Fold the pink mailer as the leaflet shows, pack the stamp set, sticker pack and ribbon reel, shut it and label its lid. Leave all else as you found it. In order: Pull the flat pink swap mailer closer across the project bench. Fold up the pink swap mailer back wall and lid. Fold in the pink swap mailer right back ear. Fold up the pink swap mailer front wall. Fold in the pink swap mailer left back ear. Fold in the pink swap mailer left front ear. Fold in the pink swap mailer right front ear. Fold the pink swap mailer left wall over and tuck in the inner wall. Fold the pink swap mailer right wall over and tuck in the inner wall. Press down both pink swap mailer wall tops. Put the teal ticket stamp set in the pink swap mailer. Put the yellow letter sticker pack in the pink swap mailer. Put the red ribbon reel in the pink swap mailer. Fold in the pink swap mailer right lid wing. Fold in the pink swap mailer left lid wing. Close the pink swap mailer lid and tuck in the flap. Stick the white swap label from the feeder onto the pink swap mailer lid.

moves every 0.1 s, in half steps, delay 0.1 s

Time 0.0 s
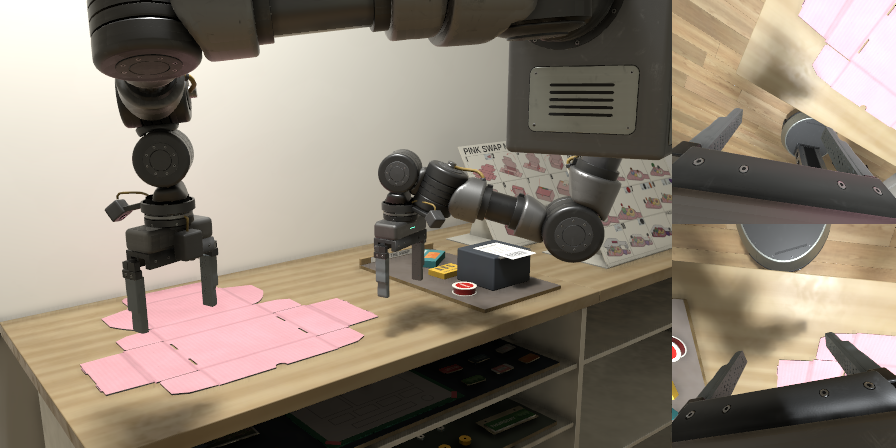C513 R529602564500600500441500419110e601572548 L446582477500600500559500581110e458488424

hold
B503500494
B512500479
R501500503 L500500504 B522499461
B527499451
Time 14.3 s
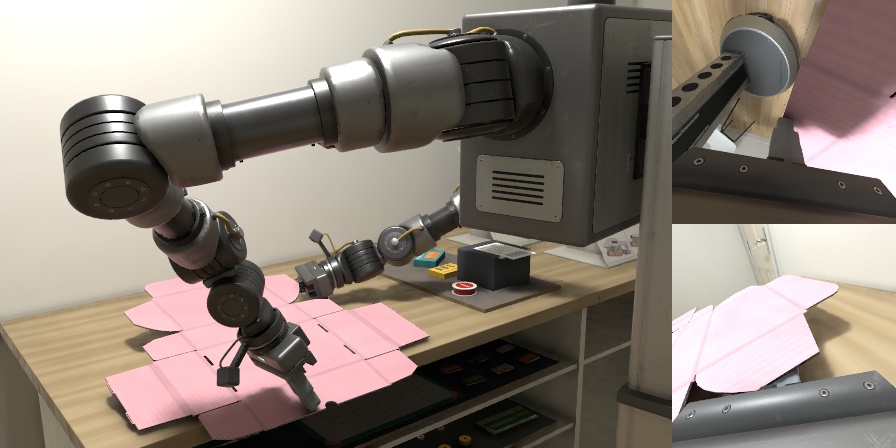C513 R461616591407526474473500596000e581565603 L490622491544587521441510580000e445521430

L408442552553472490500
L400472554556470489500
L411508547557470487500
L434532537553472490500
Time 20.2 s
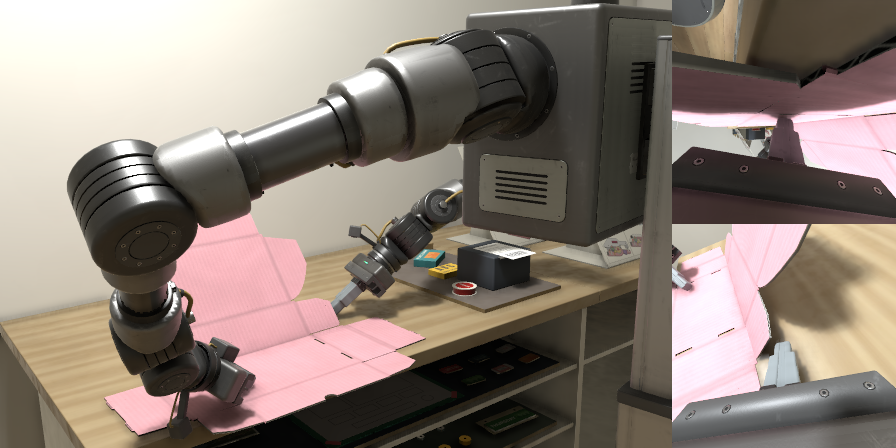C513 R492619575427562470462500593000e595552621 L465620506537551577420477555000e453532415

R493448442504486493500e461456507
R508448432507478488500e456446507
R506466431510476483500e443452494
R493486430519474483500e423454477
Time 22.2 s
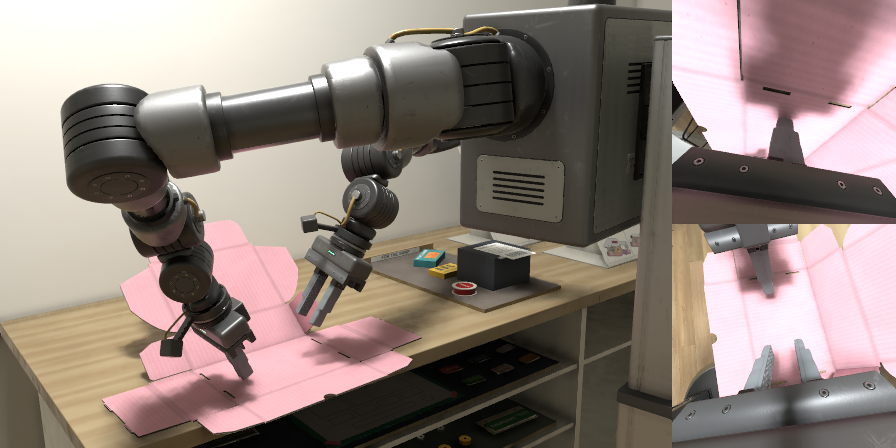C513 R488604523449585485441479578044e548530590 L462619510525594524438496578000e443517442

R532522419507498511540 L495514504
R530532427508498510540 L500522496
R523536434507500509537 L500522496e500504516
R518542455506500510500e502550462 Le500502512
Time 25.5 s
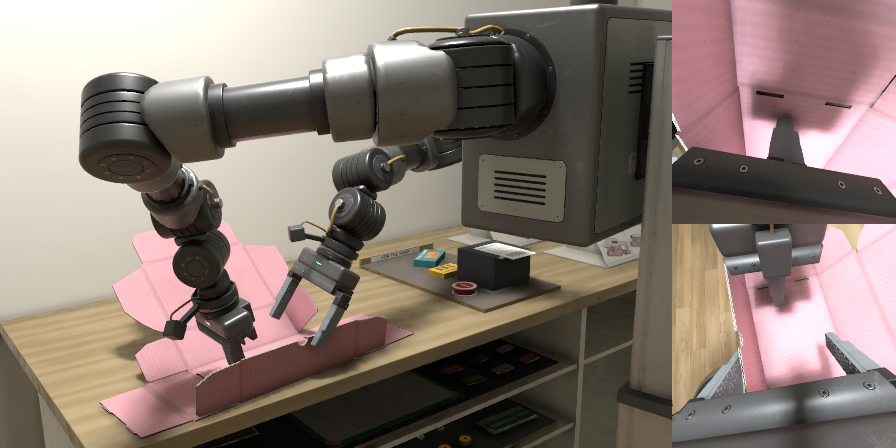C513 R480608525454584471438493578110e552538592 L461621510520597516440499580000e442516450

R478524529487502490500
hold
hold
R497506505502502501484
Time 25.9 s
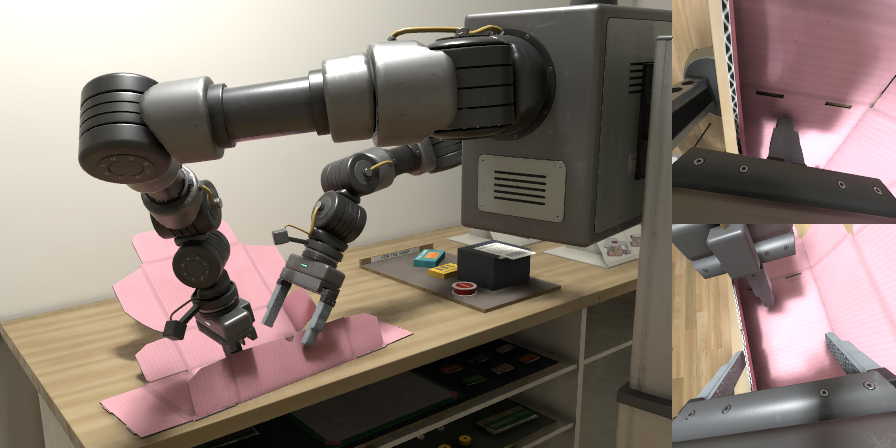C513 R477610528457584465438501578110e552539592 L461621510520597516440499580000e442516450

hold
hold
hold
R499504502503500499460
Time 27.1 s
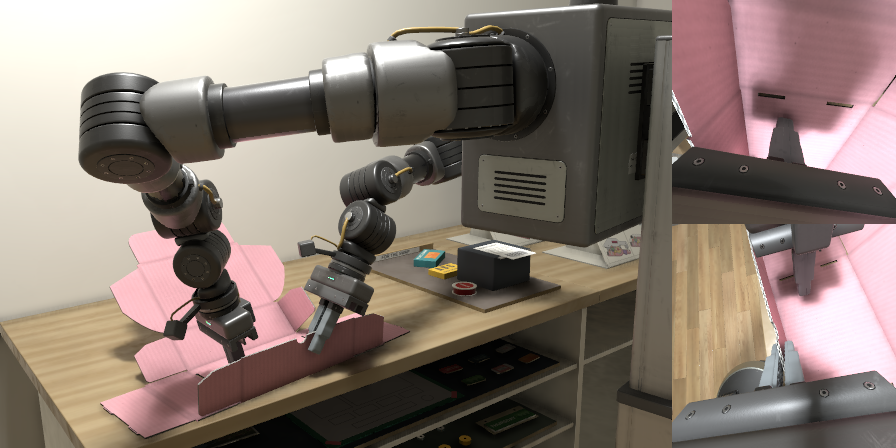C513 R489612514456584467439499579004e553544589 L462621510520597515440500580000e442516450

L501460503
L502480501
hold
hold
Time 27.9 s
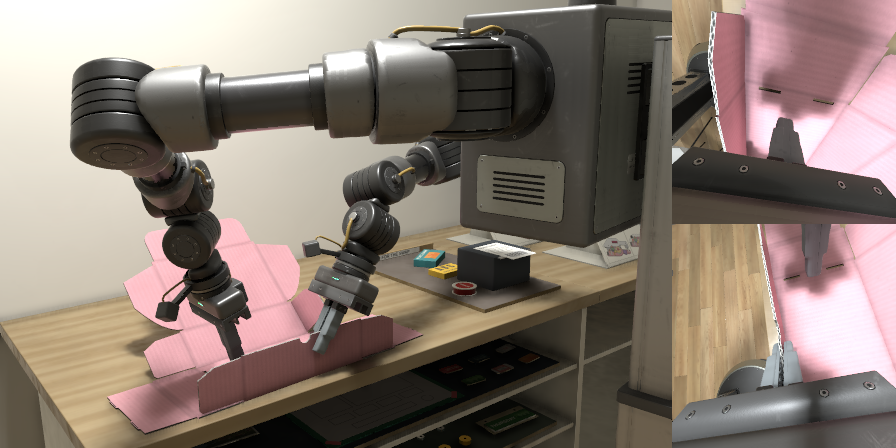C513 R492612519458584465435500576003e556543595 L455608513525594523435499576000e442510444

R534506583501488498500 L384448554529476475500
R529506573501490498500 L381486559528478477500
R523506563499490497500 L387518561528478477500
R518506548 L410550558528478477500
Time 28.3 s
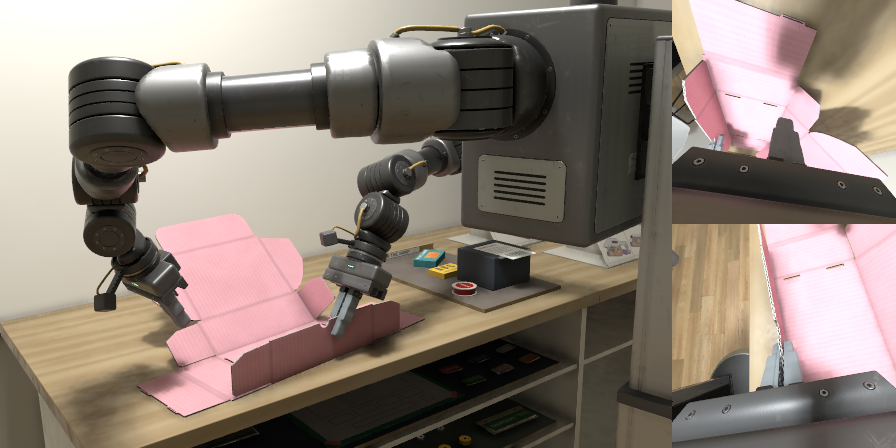C513 R498612533461583461429500571003e565541607 L432603524535582545424497565000e442514447

R512506538501496498500 L435570554529476475500
R508508521 L473578545528476477500
R504510512 L505574538527476479500
R502510504 L530550543517484487500
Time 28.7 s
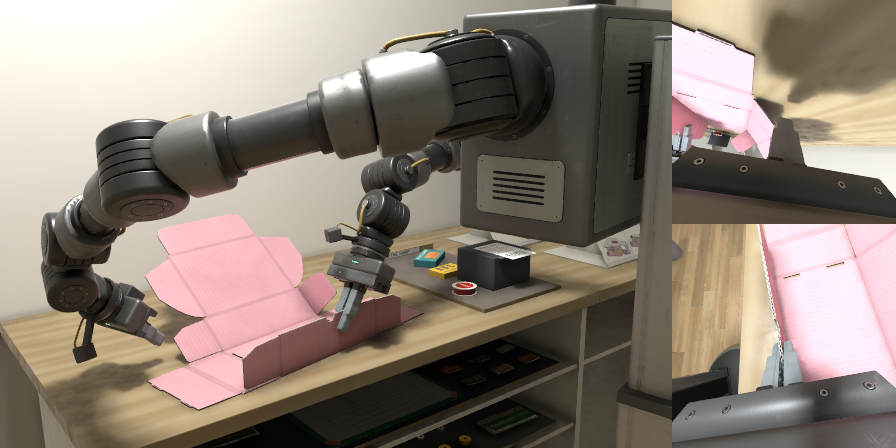C513 R500612538462584461428500569003e568540610 L424616534539565565414500552000e446534456

L545520550508494495500
L555480533499506502500
L558458500492514505500
R500510500500498500500 L565454485489522507500
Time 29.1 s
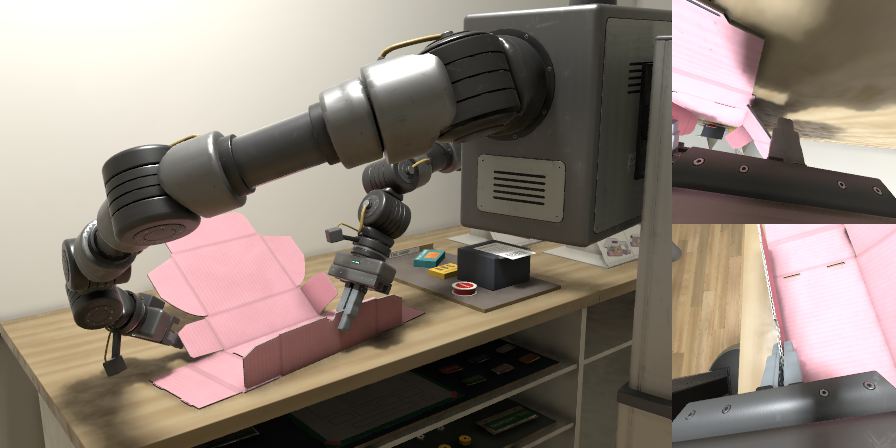C513 R500612539462584461429500570003e568540610 L433614539540564566415500553000e446533453

L568464487487526511500
L570478500486528520500
L572490515488526528500
L563502535489516533500
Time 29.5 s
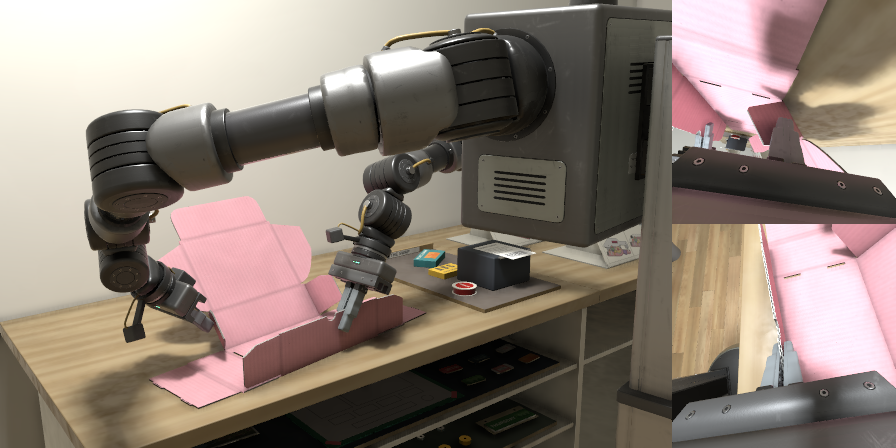C513 R500612539462584461429500570003e568540610 L447609538542574552426494567000e444524452

R500508500 L550512549491504534500
L532524556494498534500
L519532553494496529500
L507532539496498519500
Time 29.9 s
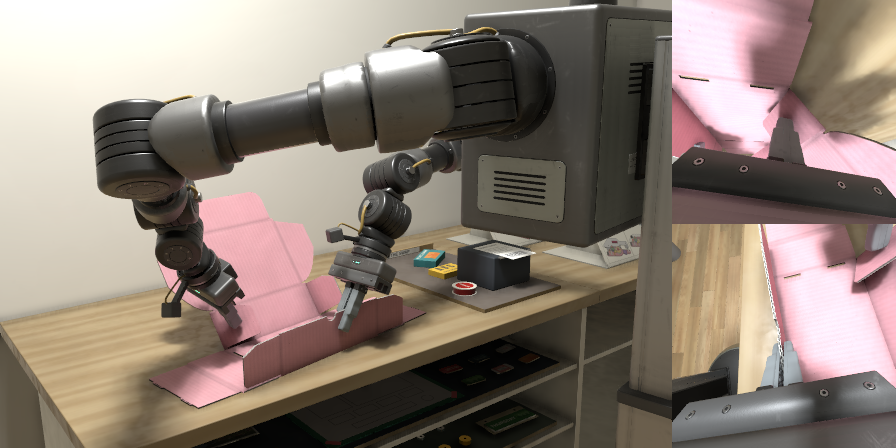C513 R500612539462584461429500570003e568540610 L455613548524585547429481568000e444524460

L499518521495498509500
L497478493491498495500
L502434466486500485500
L519412425492500481500
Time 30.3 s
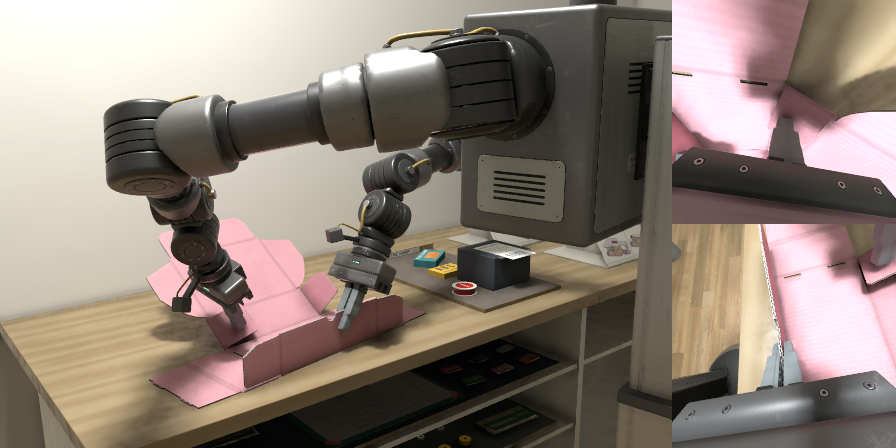C513 R500612539462584461429500570003e568540610 L455609548524587543429486569000e444520463

L538416390500502481500e489448382
L549436364506502482500
L551456360509502482500
L553488364509500482500
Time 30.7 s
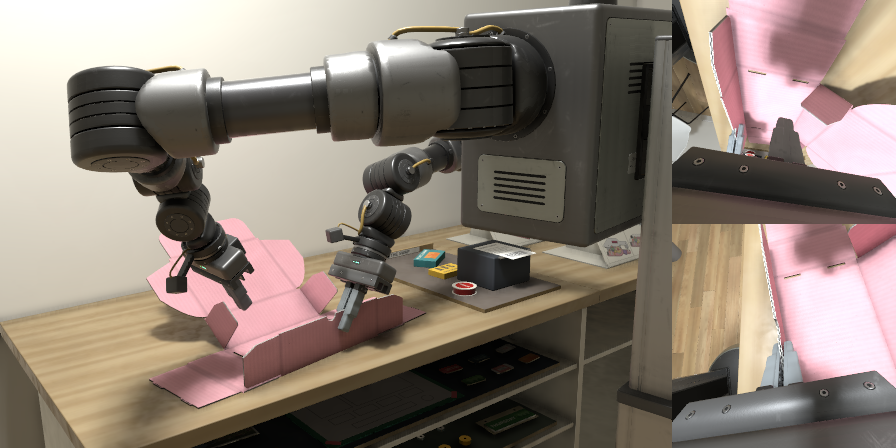C513 R500612539461584461429500570003e568541610 L464596524534583544428492569000e443513436

L554516374509502482500
L550552400508502484500
L544578433508502484500
L529592471507502481500
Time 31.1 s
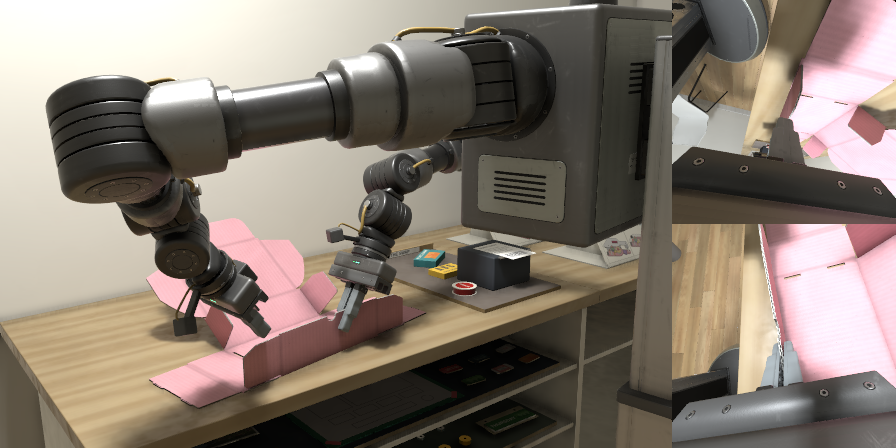C513 R500612538461584461429499570003e568541610 L474604503543576548428497569000e449518416

L510586499508500484500
L479556515504500489500e491528539
L454522526502500497500
L445500542
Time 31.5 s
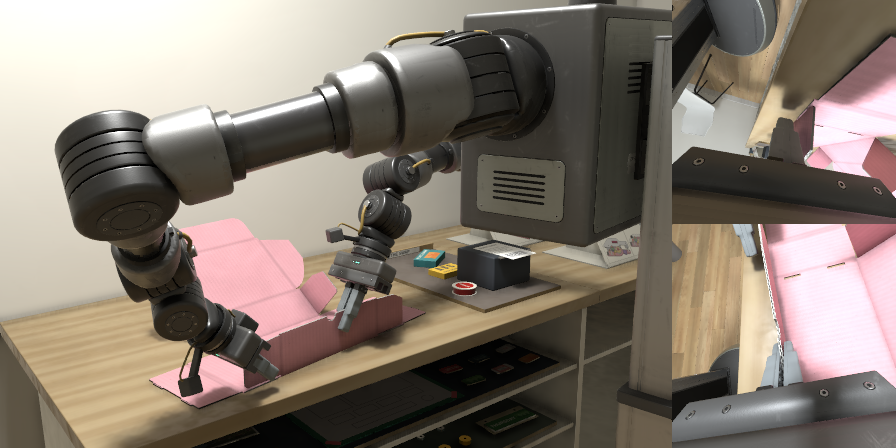C513 R500612539462584461428500570003e568540610 L471616505550570551428500570000e448525422

L456500555497500501500
L475498569489500503500
L497500575479500504500
L524500573471500506500
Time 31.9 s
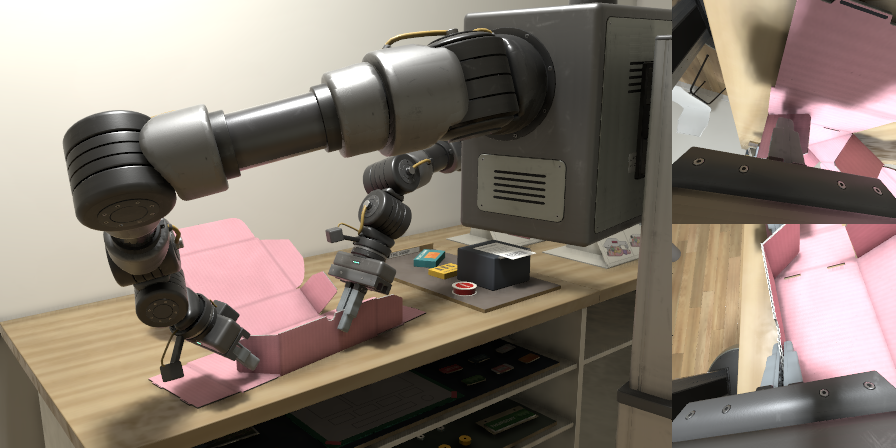C513 R500612539461584461429500570003e568541610 L466616517549574545429504570000e445525436

L546500560466502506500
L558500539466504506500
L560500520471504506500
L549500504479502504500
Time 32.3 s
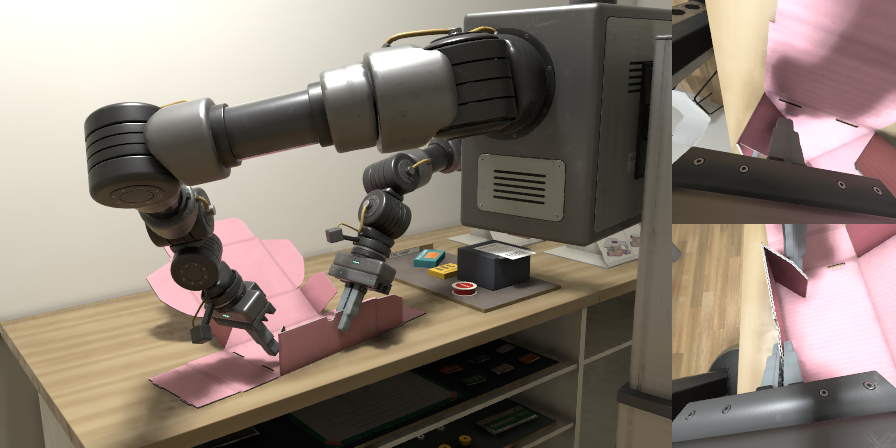C513 R500612539461584461429500570003e568540610 L476616526547584527430517569000e444524454

L530494497489502503500
L498470496503500507500
L472446500515500509500
L474454501516500508500
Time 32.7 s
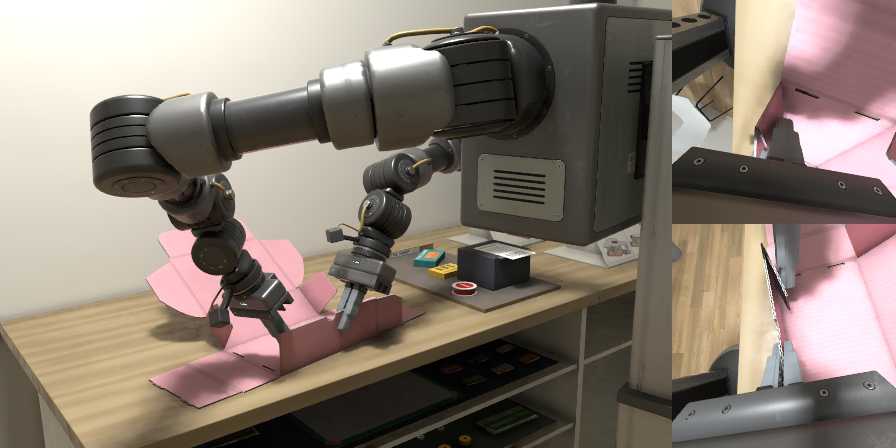C513 R500612539461584461428500570003e568541610 L477610526543586527429514569000e443520453

Le498484485
L500500500
hold
hold
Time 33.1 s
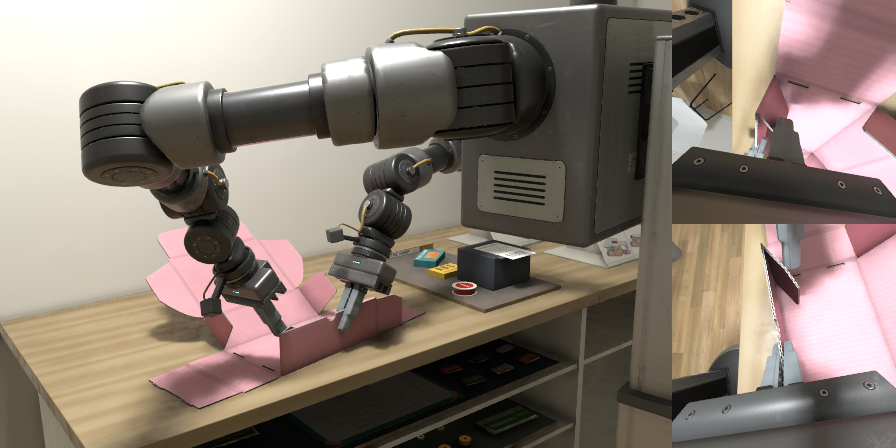C513 R500612538461583461428500570003e568541610 L476608526541586530429510570000e443518450

hold
L454468472502500501500
L408442443504500500500
L379444421509498501500
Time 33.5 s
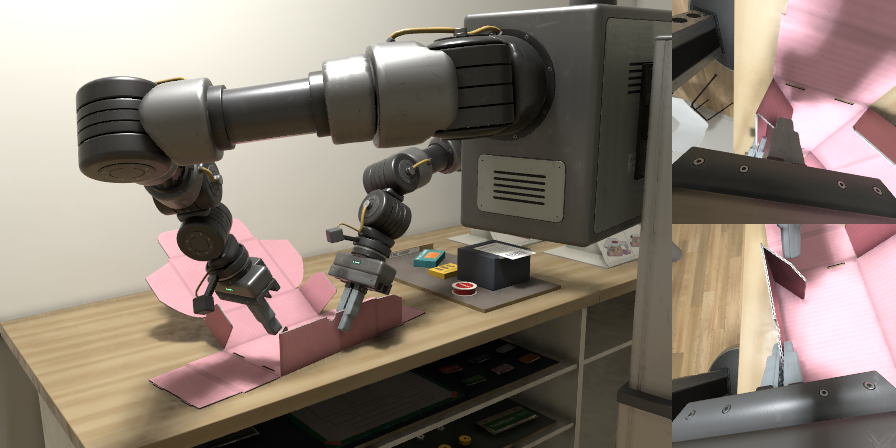C513 R500612538462583461428500570003e568541610 L467602521541586531429509570000e443514443

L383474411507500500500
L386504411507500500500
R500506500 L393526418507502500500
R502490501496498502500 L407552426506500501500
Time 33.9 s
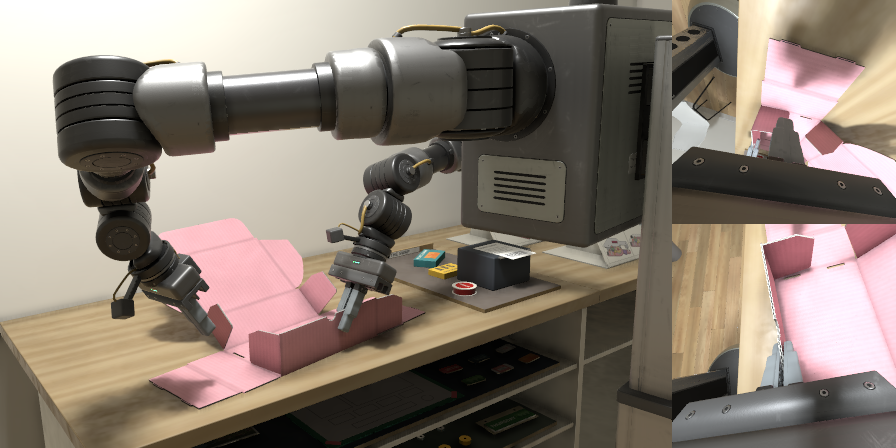C513 R500612538461583461428500570003e568541610 L445601503541584536429505570000e444512430

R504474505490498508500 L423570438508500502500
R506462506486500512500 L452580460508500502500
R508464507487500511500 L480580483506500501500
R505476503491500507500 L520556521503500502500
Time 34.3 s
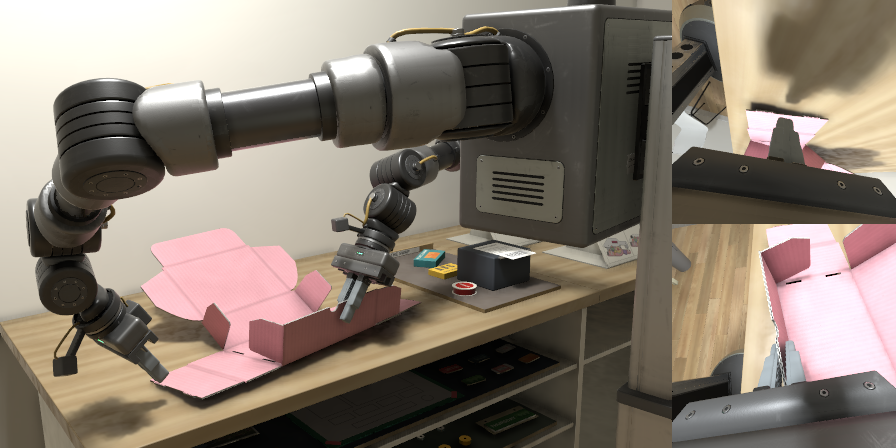C513 R501606539456578455428500569009e574541615 L433616494541582540429501570000e445520432

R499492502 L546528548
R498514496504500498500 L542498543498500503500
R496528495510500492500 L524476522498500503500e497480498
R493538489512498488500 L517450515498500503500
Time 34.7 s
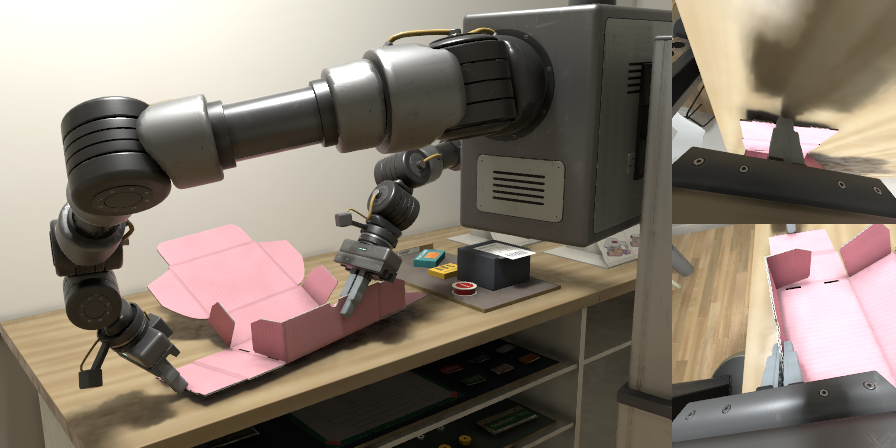C513 R501608539457579457428499570003e573541614 L440617501540583540429500571000e445520433

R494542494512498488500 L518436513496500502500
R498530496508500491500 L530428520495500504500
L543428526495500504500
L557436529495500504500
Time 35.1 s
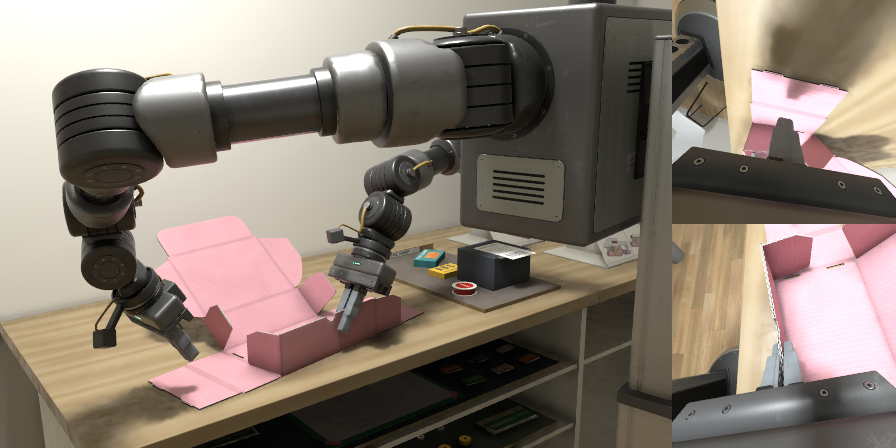C513 R500613538461583460428500569003e569541610 L446604505537585538429500570000e445513429

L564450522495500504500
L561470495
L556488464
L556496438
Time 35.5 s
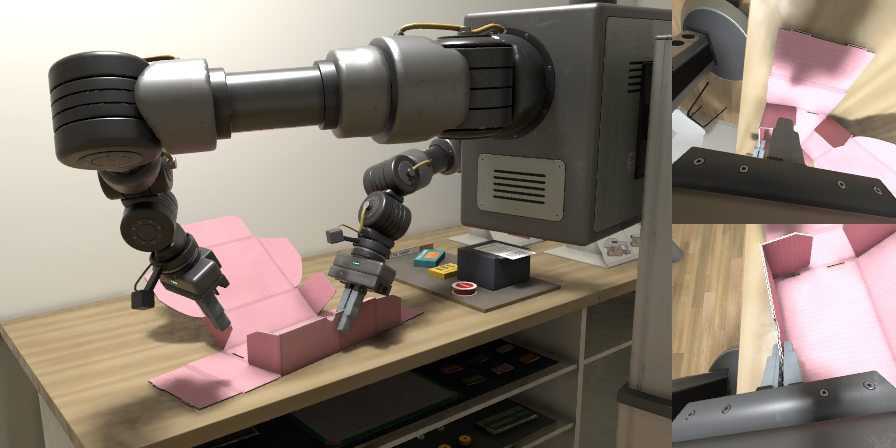C513 R500613538461583460428500569003e569541610 L459597504535587536429500570000e446510424

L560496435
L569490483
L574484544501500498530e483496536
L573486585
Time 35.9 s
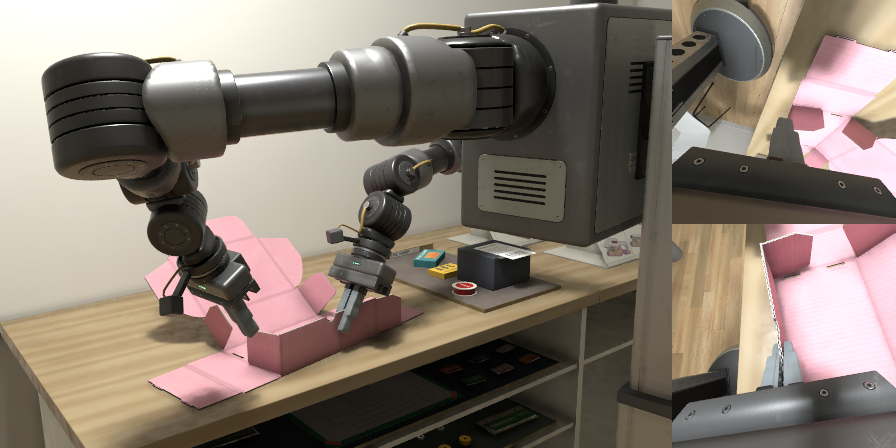C513 R500613538461583461428499570003e569541610 L472595500535586536429500570000e448510418

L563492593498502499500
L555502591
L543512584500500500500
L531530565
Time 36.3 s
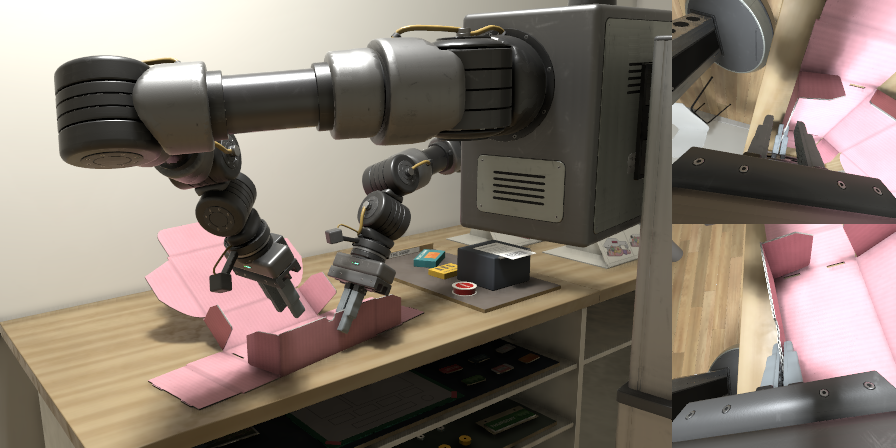C513 R500613538462583460428500569003e568541610 L483595518536587535429500571030e443512439

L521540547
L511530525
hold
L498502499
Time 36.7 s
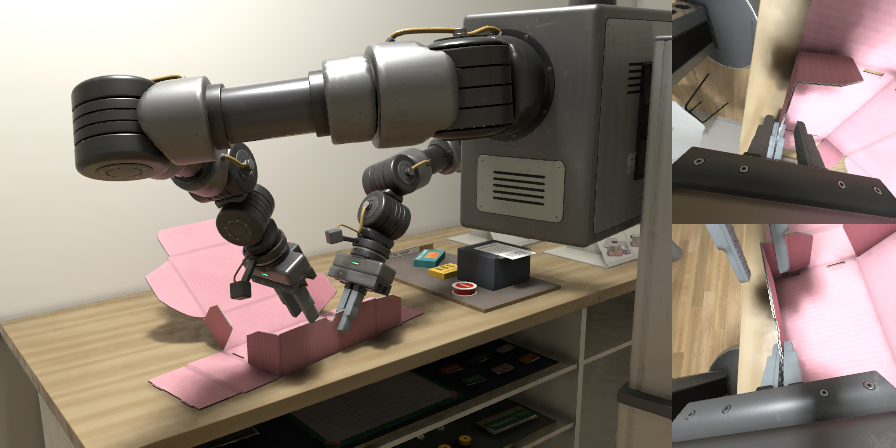C513 R500613538462583460428500569003e568541610 L487601525536586535429500570030e443516446

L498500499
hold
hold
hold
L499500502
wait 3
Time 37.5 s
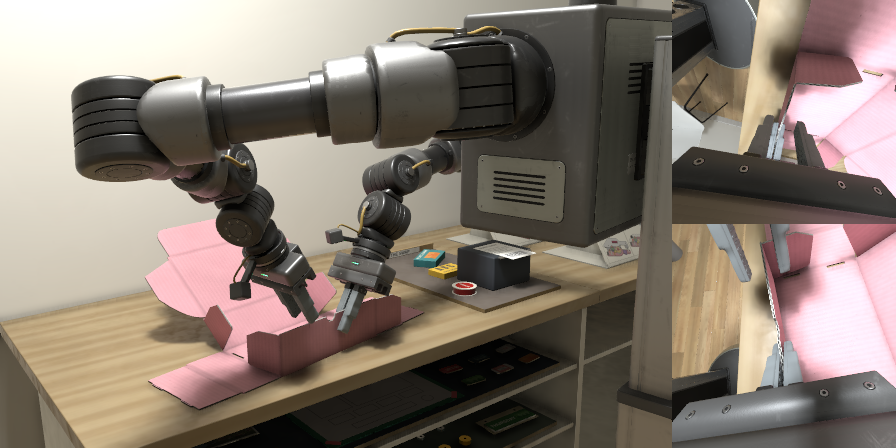C513 R500613538462583461428500569003e568541610 L486601525535586536429500570030e443516446

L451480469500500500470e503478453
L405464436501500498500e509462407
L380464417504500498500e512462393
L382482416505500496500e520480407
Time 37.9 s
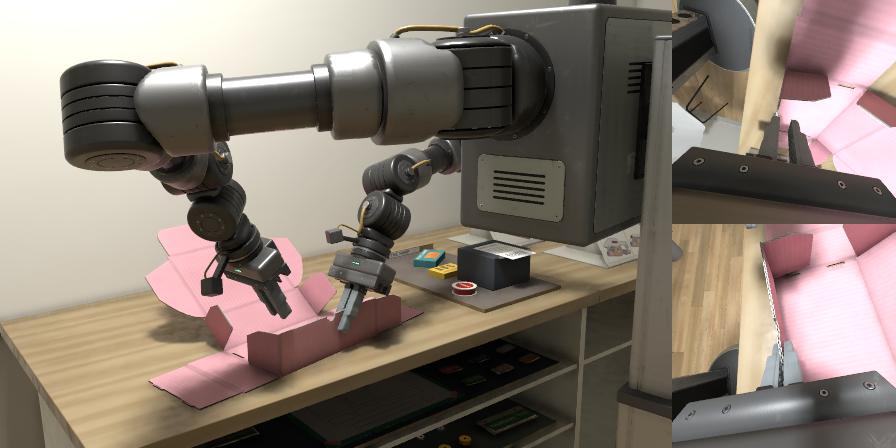C513 R500613538461583461428500569003e568541610 L471595514536586537429500570000e444511432

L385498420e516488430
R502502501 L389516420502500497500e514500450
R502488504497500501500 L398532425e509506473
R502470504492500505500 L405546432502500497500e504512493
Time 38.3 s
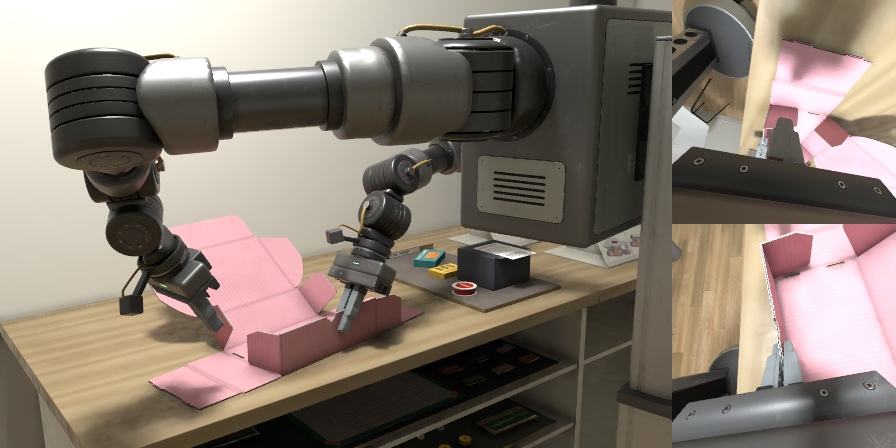C513 R500612539462583460428500569003e569541610 L449597499538584539429500570000e447510421

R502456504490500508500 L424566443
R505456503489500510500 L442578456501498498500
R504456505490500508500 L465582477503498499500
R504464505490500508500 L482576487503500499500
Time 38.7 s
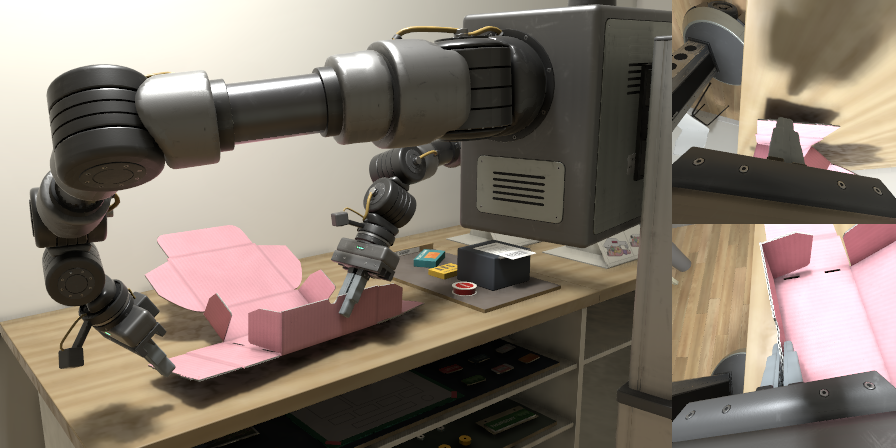C513 R501604539457579456428500570003e573539615 L436612489540582540428500570000e446516424

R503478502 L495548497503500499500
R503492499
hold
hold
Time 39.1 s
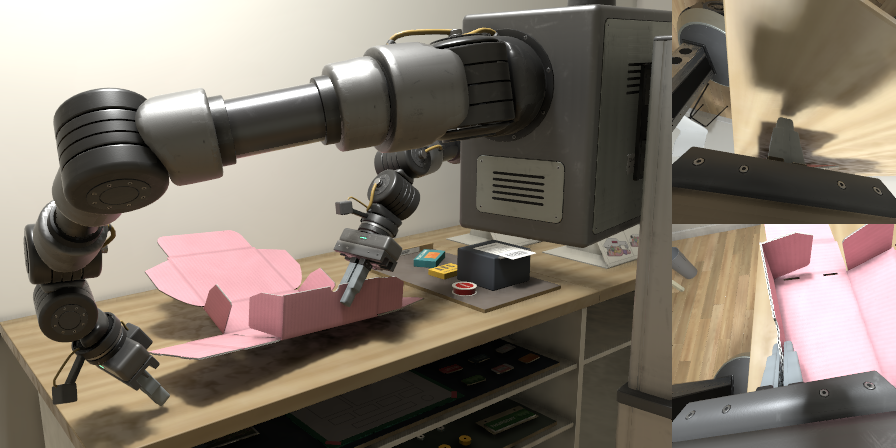C513 R501601540456577454428500569003e574538616 L435618489540582541428500570000e446520426

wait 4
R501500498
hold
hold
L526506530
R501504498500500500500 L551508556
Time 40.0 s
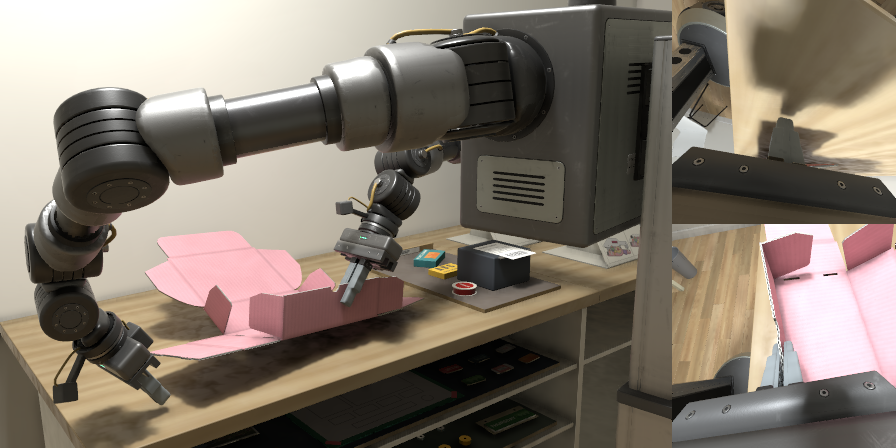C513 R501601540456577454428500569003e574538616 L435618489540582541428500570000e446520427

R498530496505500496500 L545498553497500501500
R496556495509500489500 L520478528496500502500
R494564494510500487500 L510452518495500504500
R494550494510500492500 L514432520497500505500
